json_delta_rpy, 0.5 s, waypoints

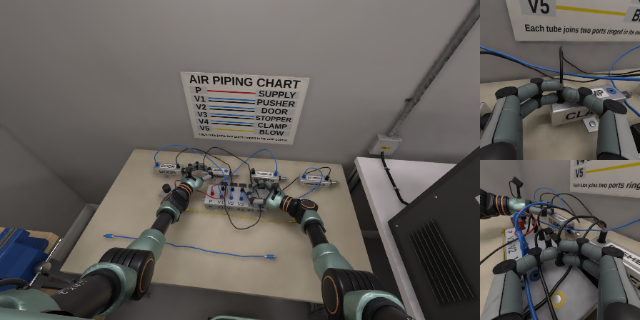R 605 11 61, 50 84 -21, 86 -51 -1, 3, tips 0 -12 129, 12 7 130, -12 11 130. L 703 223 57, 95 -26 -19, -26 -97 0, 4, tips 0 12 130, 12 -8 130, -12 -10 132. Base. Camera 127 7 770, 66 7 -75, 10 -100 0

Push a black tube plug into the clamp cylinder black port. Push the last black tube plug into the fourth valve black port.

{"right": {"position": {"x": 0.1, "y": -0.2, "z": -12.2}, "rotation": {"roll": -0.3, "pitch": 0.5, "yaw": -0.1}, "grip": 0.00, "thumb": {"thumb_x": 0.0, "thumb_y": 16.0, "thumb_z": -10.0}, "index": {"index_x": 0.0, "index_y": -12.1, "index_z": -7.2}, "middle": {"middle_x": 0.0, "middle_y": -14.0, "middle_z": -7.0}}, "left": {"position": {"x": -2.9, "y": -0.3, "z": -7.1}, "rotation": {"roll": -0.1, "pitch": 0.8, "yaw": 0.0}, "grip": 0.00, "thumb": {"thumb_x": 0.0, "thumb_y": -16.0, "thumb_z": -12.3}, "index": {"index_x": 0.0, "index_y": 13.6, "index_z": -8.6}, "middle": {"middle_x": 0.0, "middle_y": 15.9, "middle_z": -10.5}}, "base": {"forward": 0.1, "left": -0.2, "turn_left": 0.0}}
